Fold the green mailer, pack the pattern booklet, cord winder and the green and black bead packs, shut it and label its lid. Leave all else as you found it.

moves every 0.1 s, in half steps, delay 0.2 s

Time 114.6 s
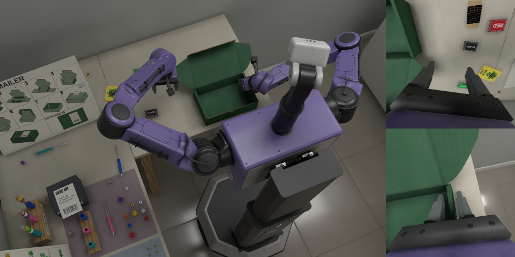C566 R557867469479582553593500536030e646804467 L468849446498600505404500474073e445762369

R502442498462578543500 L357544536499408496503e499526533
R508452500452598551500 L355544535498408498500e503528544
R518460494450608550503 L355544535498408498503e505534552
R528468492449612546500 L357544536498410498500e509542561
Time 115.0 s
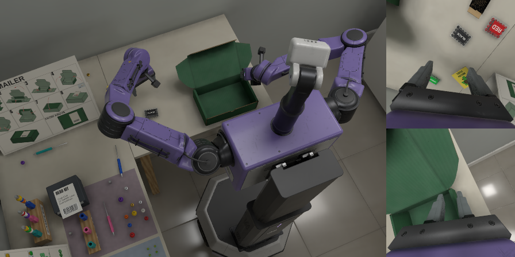C566 R557857469480587545597523500030e649800466 L444857451499600503429501429081e444766374

R536476487450612542500 L374560531498410500503e513552571
R542482487449614538500 L404588526498410500500e517564571
R544486487450616532504 L441590518498424500503e516562559
R544486487451618528500 L471564510500452500500
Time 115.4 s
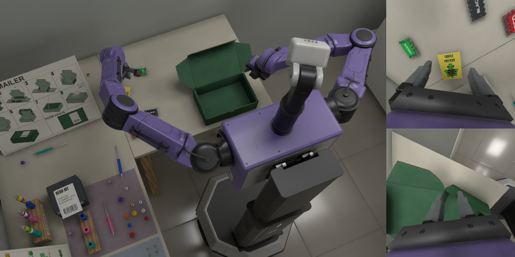C566 R563852467481593531568535436033e656797464 L423866456500600500473500404087e446774385

R544486485452620522500
R544484485453622518500
R545486483452622514504e538482476
R544486485453622508500e536486477
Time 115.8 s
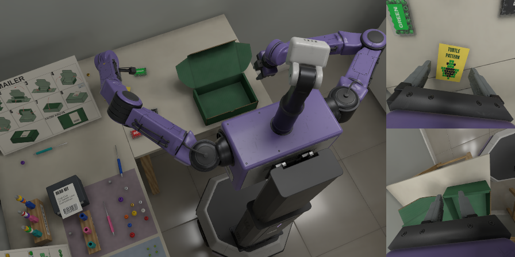C566 R570849465483597517506518402037e663794460 L419874457500600500494500400090e447780389

R544486487454622504500e534490477
R544486487455624498500
R538488488462602496504
R525492491476564497500
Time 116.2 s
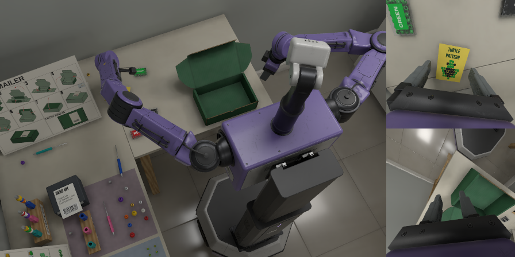C566 R577847463486599501441492420041e668791456 L419874458500600500494500400090e447780389

R511496496488530497500
hold
hold
hold
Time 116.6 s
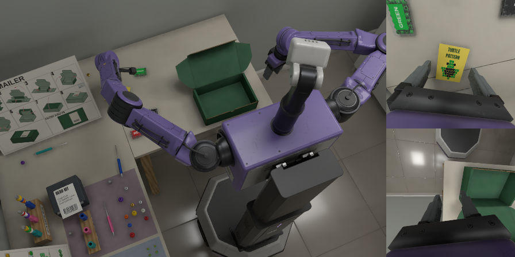C566 R580846462487599494420486441045e671790454 L419874458500600500494500400090e447780389

hold
L498510500
L497520497
L497528497
L498530500
